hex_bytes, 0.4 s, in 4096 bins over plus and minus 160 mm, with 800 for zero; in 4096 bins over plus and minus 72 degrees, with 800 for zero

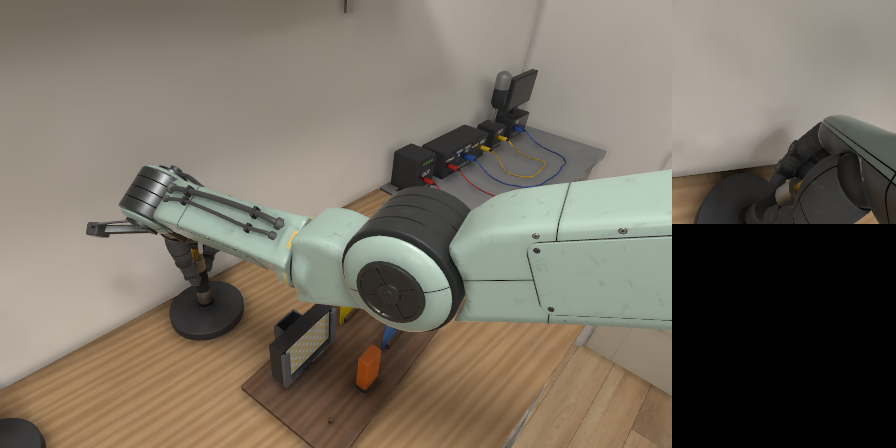R -236 526 572, 0 100 0, -1 0 100, 16, tips 20 38 149, 31 72 149, 7 74 149, -14 52 68. Base. Camera 641, 2 59 81, 100 -3 0

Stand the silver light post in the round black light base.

8017FB8007FD8055BAD357FF78981F80B8488107FC852817800800800800800800
